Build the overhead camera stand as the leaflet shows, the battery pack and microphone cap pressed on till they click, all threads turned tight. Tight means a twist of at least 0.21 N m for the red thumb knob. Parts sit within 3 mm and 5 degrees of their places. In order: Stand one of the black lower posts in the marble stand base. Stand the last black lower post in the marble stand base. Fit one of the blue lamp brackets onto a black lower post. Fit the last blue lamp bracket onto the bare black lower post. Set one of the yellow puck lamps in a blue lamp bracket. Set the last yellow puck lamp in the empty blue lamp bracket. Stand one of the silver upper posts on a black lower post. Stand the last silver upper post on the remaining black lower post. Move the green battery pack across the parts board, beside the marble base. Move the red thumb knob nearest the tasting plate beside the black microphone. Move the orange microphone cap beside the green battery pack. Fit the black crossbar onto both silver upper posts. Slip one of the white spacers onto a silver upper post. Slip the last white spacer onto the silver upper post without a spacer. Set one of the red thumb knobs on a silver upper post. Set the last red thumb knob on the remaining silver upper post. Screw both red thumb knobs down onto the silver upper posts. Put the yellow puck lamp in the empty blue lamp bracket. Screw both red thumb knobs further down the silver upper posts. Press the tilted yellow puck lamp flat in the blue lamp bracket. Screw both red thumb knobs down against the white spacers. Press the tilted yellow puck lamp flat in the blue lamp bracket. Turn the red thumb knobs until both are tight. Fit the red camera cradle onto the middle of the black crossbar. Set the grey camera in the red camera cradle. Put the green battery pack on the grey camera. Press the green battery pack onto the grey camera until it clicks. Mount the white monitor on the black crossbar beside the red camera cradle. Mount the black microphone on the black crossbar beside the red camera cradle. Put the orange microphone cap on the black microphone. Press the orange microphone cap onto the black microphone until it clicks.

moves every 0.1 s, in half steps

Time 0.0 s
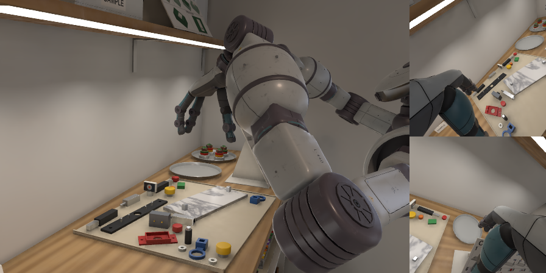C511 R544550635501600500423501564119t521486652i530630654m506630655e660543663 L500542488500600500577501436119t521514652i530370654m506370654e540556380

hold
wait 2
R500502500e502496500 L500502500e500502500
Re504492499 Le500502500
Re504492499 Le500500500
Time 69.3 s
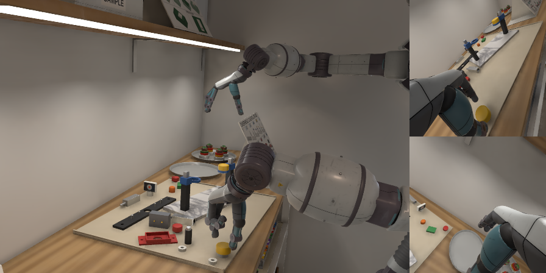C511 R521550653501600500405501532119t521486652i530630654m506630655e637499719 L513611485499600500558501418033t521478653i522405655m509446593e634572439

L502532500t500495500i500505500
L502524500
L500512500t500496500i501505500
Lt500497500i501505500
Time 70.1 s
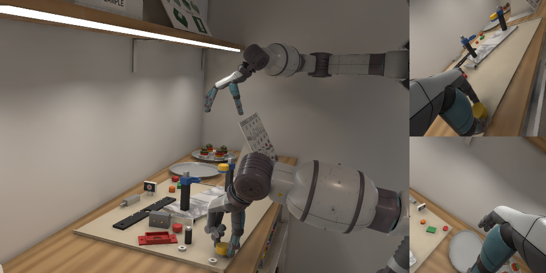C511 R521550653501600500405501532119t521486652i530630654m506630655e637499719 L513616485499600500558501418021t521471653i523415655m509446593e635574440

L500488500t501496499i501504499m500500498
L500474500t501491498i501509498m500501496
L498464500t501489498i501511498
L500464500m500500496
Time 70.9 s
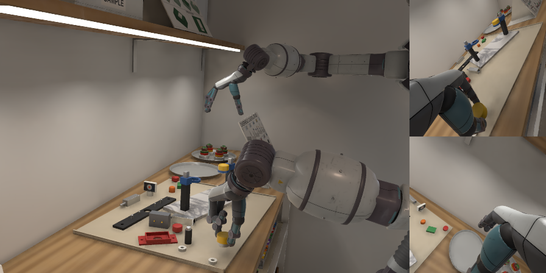C511 R521550653501600500405501532119t521486652i530630654m506630655e637499719 L513609485499600500557501418019t521470653i523417655m509446585e634571439

L500498502m500500496
L498494512
L493488527m500499497
L487478548
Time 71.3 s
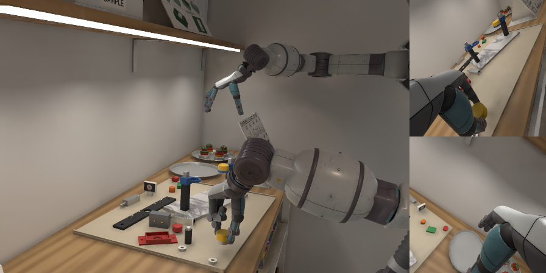C511 R521550653501600500405501532119t521486652i530630654m506630655e637499719 L512607488499600500558501418019t521470653i523417655m509446581e633571439

L480468567
L477460583500498502500m500499499
L475456591e452510540
L475454595
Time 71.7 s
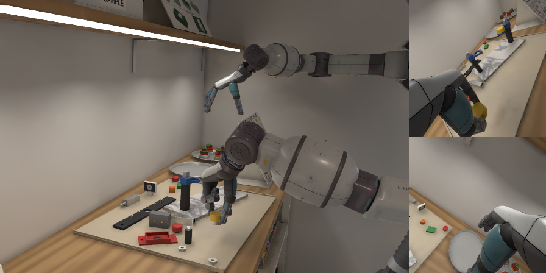C511 R521550653501600500405501532119t521486652i530630654m506630655e637499719 L508600504498600499558501419019t521470653i523417655m509445579e624572445

L474454597
L474454597500498500500
L474454597
L475452595
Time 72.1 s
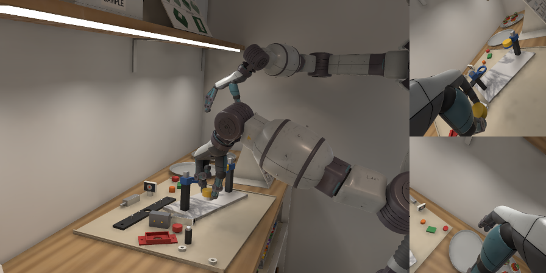C511 R521550653501600500405501532119t521486652i530630654m506630655e637499719 L502590524499600499559500419020t521470653i523417655m509445579e612573456

L474454597
L475456595500498502500e443500567
L474458597e446498572
L476464599e448496574
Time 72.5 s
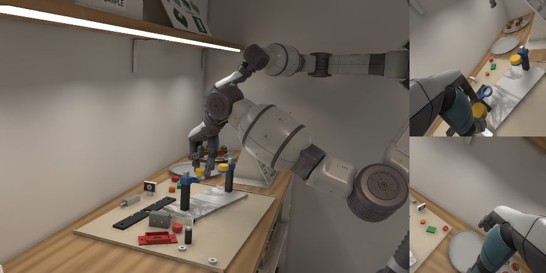C511 R521550653501600500405501532119t521486652i530630654m506630655e637499719 L497581544498600499560500420020t521470653i523417655m509445579e599572469

L474476597
L479514580500498500500
L486540556
L493548529
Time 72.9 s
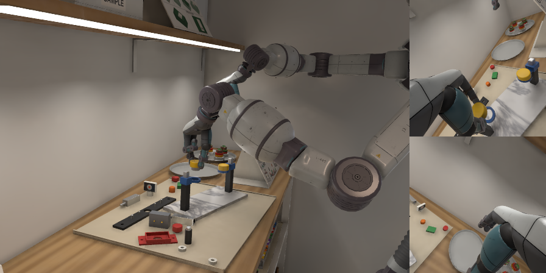C511 R521551654501600500405501532119t521486652i530630654m506630655e637499719 L492582561499600498561500420020t521470653i523417655m509445579e592572482

L499538508
L500522498
hold
hold
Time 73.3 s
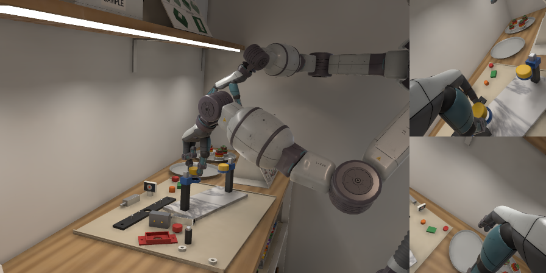C511 R521550653501600500405501532119t521486652i530630654m506630655e637498719 L492587562498600499561500420020t521470653i523417655m509445579e594574483

hold
L502502500
L502504500
L500508500
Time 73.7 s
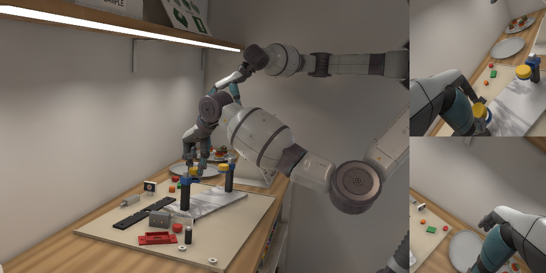C511 R521550654501600500405501532119t521486652i530630654m506630655e637498719 L492588563498600499561500420020t521470653i523417655m509445579e594574483

L500512500
L500514500
L500512500t502488498
L500506500
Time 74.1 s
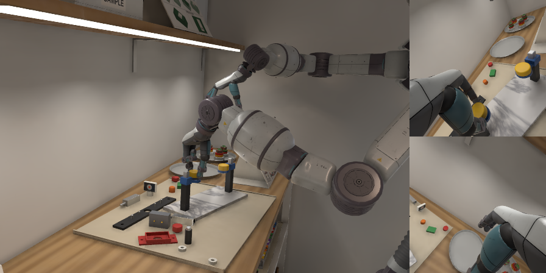C511 R521550654501600500405501532119t521486652i530630654m506630655e637498719 L492590563498600499561500420020t522470653i523417655m509445579e595575483

hold
hold
L500502500
L500504500
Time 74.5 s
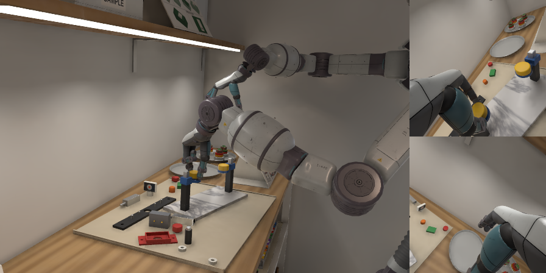C511 R521550653501600500405501532119t521486652i530630654m506630655e637498719 L492591563498600499561500420019t522470653i523417655m509445579e595575483

L500506500
L500508500t501491498i500508498
Lt500497500i500503500
L500504500t500501500i501500500
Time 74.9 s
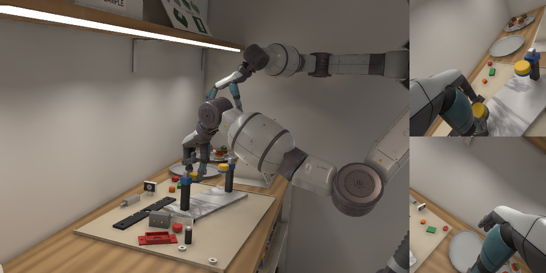C511 R521550653501600500405501532119t521486652i530630654m506630655e637498719 L492592563498600499561500420021t522471653i523416655m509445579e595576483

Li501500500
Lt500501500i500499500
Lt500501500
L500498500t500503500i499497500
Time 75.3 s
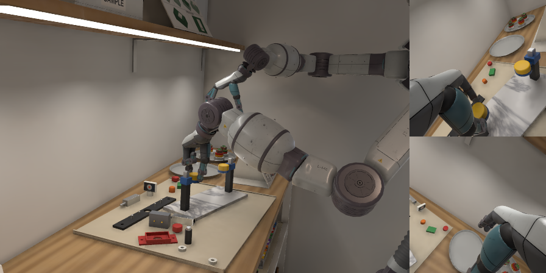C511 R521550653501600500405501532119t521486652i530630654m506630655e637498719 L492592563498600499561500420023t522473653i523415655m509445579e595576483

L502488500t500507500i499492500m500501504
L504474499t500505500m500501508
L518460493t500502500m500502509
L537454486m500500508
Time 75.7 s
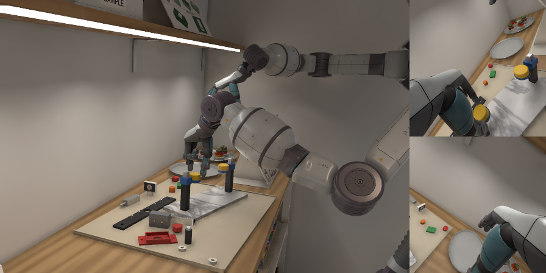C511 R521550654501600500405501532119t521486652i530630654m506630655e637498719 L495586562498600499561500420031t522478653i522407655m509447588e595575482

L561456479m499500506
L576462475
L576472475
L567480480
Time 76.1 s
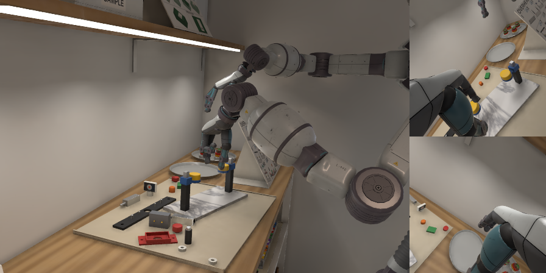C511 R521550653501600500405501532119t521486652i530630654m506630655e637498719 L510579557497600499561501420031t522477653i522407655m508446592e601576472

L552488483
L535494488
L517498495
hold
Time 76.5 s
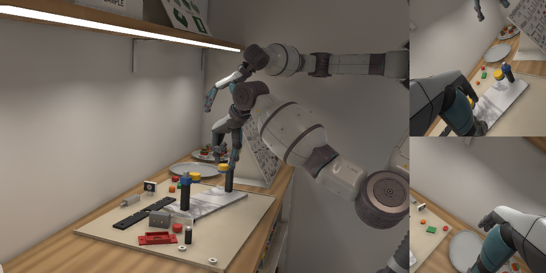C511 R521550653501600500405501532119t521486652i530630654m506630655e637498719 L516577555498600499560501420031t522477653i522407655m508446592e606576467

hold
hold
hold
R504500499 B501500500
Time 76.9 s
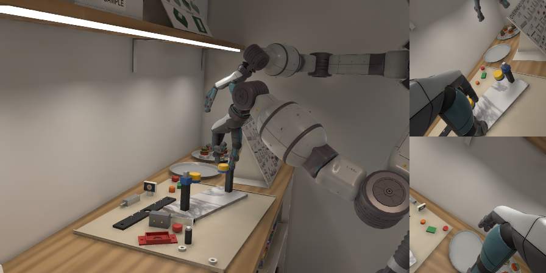C511 R521550653501600500405501532119t521486652i530630654m506630655e637498719 L516577555498600499560500420031t522477653i522407655m508446592e605576468

R509500498 B504500500
R511500496 L500500500 B507500500
R513502494 B509500500
R518504493 B511500500
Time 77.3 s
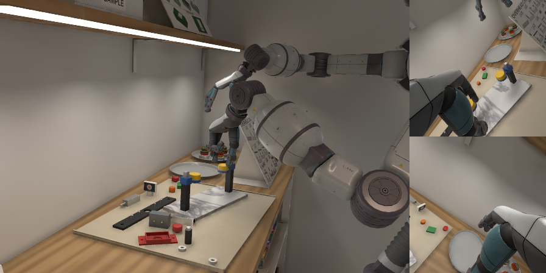C511 R522550653501600500405501532119t521486652i530630654m506630655e636499720 L514577556498600499560500420031t522477653i522407655m508446592e603576468

R524502490 B513500500
R526498489 B514500499
R526500489 B515499499
R528500491 B516499500
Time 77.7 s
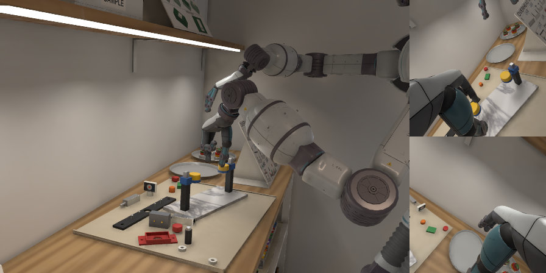C511 R522550653500600500405500532119t521486652i530630654m506630655e633499724 L508577558498600499560500420031t522477653i522407655m508446592e597576470

R528502491 B515500500
R526502491e511494508 B514500500
R524500490 B513500500
R522496490 B512500500
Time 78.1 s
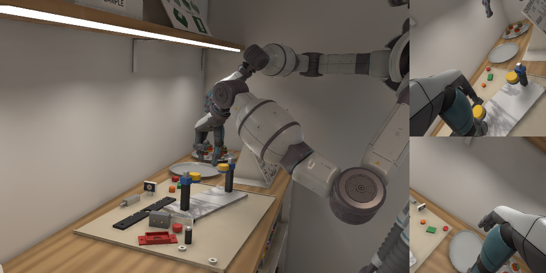C511 R521550653500600500405500532119t521486652i530630654m506630655e630499727 L502577560498600499560500420031t522477653i522407655m508446592e591576472

R517498495 B509500500
R513502496 B507500500
R509500497 B504500500
hold
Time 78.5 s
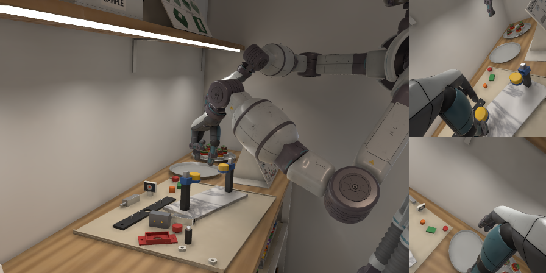C511 R521550654501600500405501532119t521486652i530630654m506630655e628499729 L499577561498600499560500420031t522477653i522407655m508446592e588576473

hold
L500496500i500502500
L494488501502498498500t500496500i500505500
L484482501505496497500t500495500i500506500
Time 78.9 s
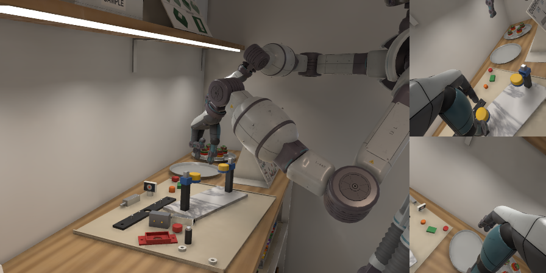C511 R521550653501600500405501532119t521486652i530630654m506630655e628499729 L499575561499600500561501421027t522475653i522410655m508446592e588576474

L459492503508494491500t500495500i500506500
L435506502514490488500t500496500
L416520505519484483500i501504499
L406532505522482482500t500494499i501507499m500499498
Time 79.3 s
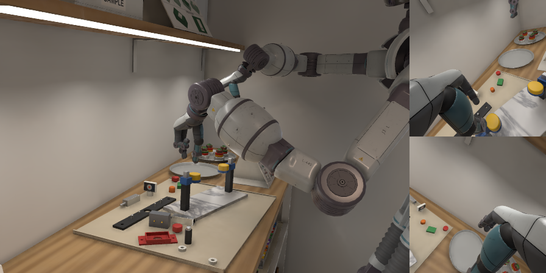C511 R521550653501600500405501532119t521486652i530630654m506630655e628499729 L485577562509599511568502426020t522471653i523415655m508446592e582575480

L399540506524482482500t500499500i499500500m500499501
L399542506524480482500i499498500
L401542507521480484500
L402544505521480484500i500499500
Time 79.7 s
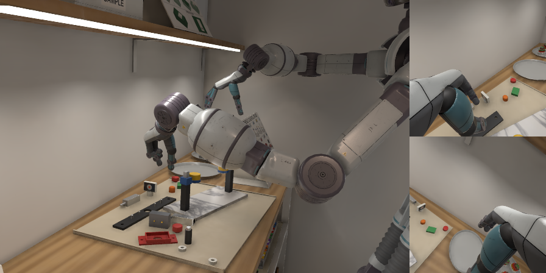C511 R521550653501600500405501532119t521486652i530630654m506630655e628499729 L464585564520593530577503437020t522470653i523415654m508445593e574573493

L404546505521482484500
L403550507521482484500
L408556506521482485500
L416564505519482487500
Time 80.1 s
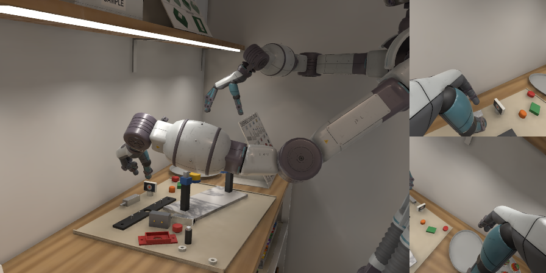C511 R521550653501600500405501532119t521486652i530630654m506630655e628499729 L445596566528584547585502447020t522470653i523414655m508445593e563565506

L436568505514486490500
L457564504509490494500
L480554500
L492540501
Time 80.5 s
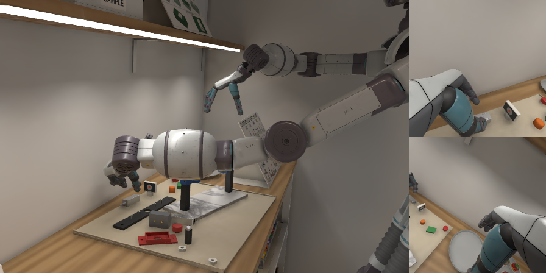C511 R521550654501600500405501532119t521486652i530630654m506630655e628499729 L437608567529579554588501452020t522470653i523414655m508445593e554554516

L498522498498498502500
hold
L500502498
hold
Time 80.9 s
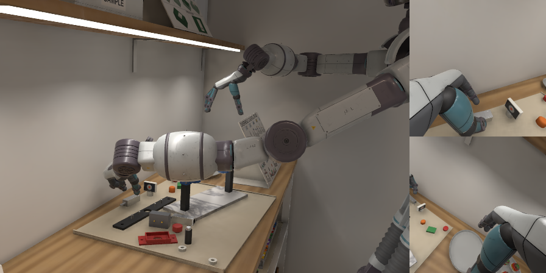C511 R521550653501600500405501532119t521486652i530630654m506630655e628499729 L437609566528579554588501452020t522470653i523414655m508445593e554554517

hold
hold
L498500500
hold
hold
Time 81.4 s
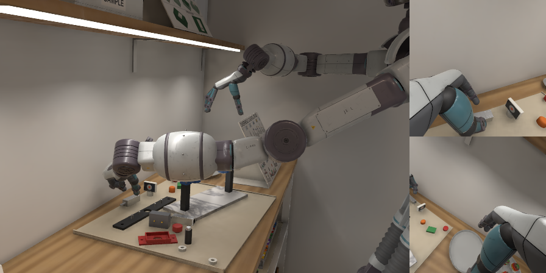C511 R521550653501600500405501532119t521486652i530630654m506630655e628499729 L436609566528579554588501452020t522470653i523414655m508445593e554554517

hold
L500512500500498500500
L500522500
L500532500
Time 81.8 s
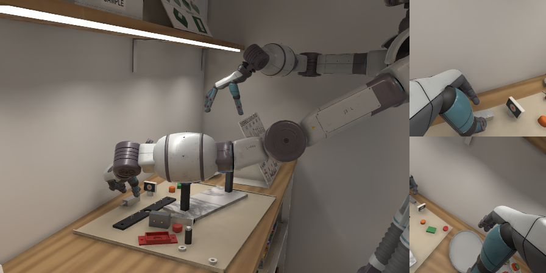C511 R521550653501600500405501532119t521486652i530630654m506630655e628499729 L436612566528579554588501453020t522470653i523414655m508445593e554554517

L498534502t500498500i500501500
L500532502t499495500i500505500
L500522502
L500512500t500495500i501505500
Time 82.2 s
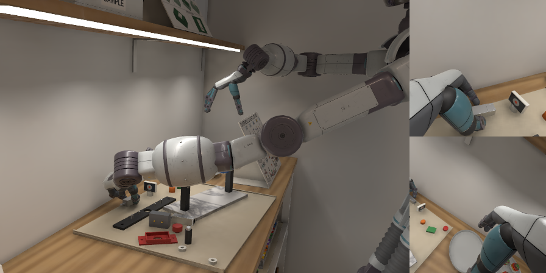C511 R521550653501600500405501532119t521486652i530630654m506630655e628499729 L436618566528579554588501453014t521466653i523418655m508445593e552550520

Lt500496500i500505500
Lt500495500i500505500
Lt500495500i501505500
Lt500494500i500500499
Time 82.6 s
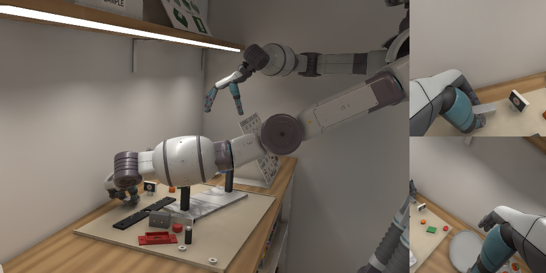C511 R521550653501600500405501532119t521486652i530630654m506630655e628499729 L436618566528579554588501453009t522464654i523423655m508445593e552550520

L500500502t499497499i500501500
L500490502t500490497i501509498m500500498
L498476502t501483494i503518495m500501496
L498464500t502485496i503517495
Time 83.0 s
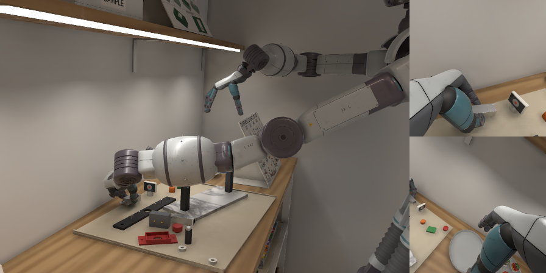C511 R521550654501600500405501532119t521486652i530630654m506630655e628499729 L436616566528579554588501453006t521461653i524424655m508445591e553552519

L500462498t501491498i501510497m500500496
L502476498t502489497i502512496m501500496
Lt502486496i502513496m501500496
Lt502484495i502515495m500500496
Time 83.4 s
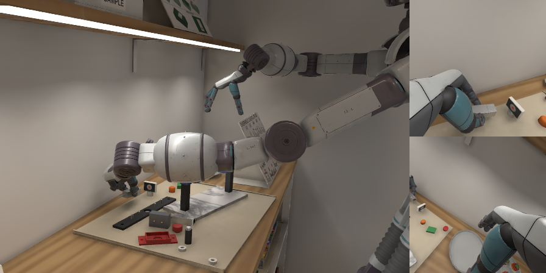C511 R521550653501600500405501532119t521486652i530630654m506630655e628499729 L436611566528580554588501453006t521461653i524424655m509446586e554554517

Lt503482494i503517494m500500496
L500498500t503479494i503520493m500500496
L505492497495500503500m500500496
L513486496491500506500
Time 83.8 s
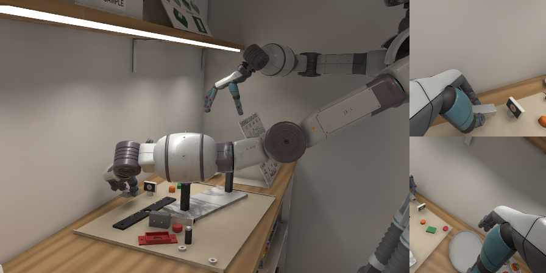C511 R521550654501600500405501532119t521486652i530630654m506630655e628499729 L436611566527580553588501453006t521461653i524425655m509446581e555556516

L523476494484500511500m500499498
L534468494477502514500
L542460493472502517500
L546456494470502519500
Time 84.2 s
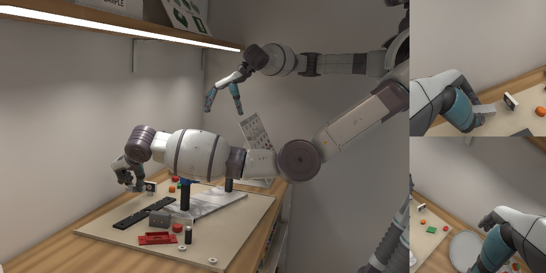C511 R521550653501600500405501532119t521486652i530630654m506630655e628499729 L443605564519590539588503452006t521461653i524424655m509445579e565567507

L548456494470502521500
L548454494470504521500
L548456494470504521500
L548456494470502519500
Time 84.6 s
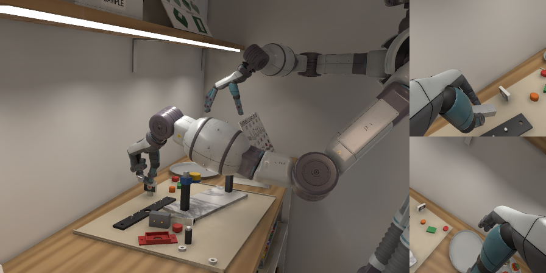C511 R521550653501600500405501532119t521486652i530630654m506630655e628499729 L452596563504598517586505450006t521461653i524425655m509445579e573573496

L548458494470502519500t504479493
L547456496468502521500
L548456494468502521500
L547458496468502519500
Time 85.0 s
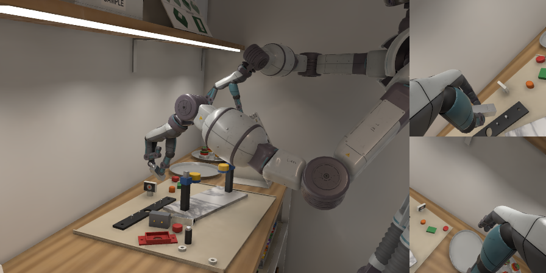C511 R521550653501600500405501532119t521486652i530630654m506630655e628499729 L462587561488599494585507448006t521460653i524424655m509445579e577574488

L546458494468504519500
L546460494468504519500
L546462494468502521500
L545464496468502519500
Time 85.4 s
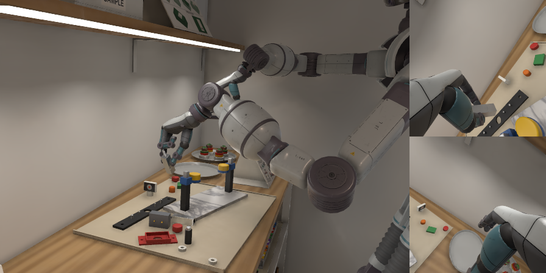C511 R521550653501600500405501532119t521486652i530630654m506630655e628499729 L472578559473592472583508445006t521460653i524424655m509445579e579573482

L544466494470502519500
L541468495472502517500
L540476495472500517500
L538480495473500515500
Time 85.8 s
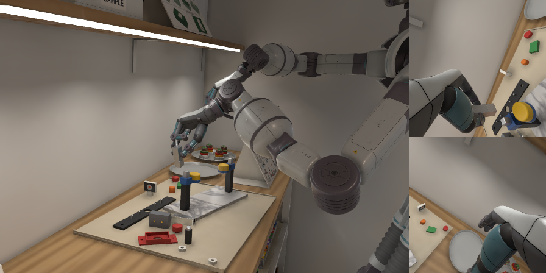C511 R521550653501600500405501532119t521486652i530630654m506630655e628499729 L480571557460580454581507442006t522460653i524424655m509445579e580571478

L535492496475502514500
L531500496479502513500
L521516496486500510500
L511526498491500504500
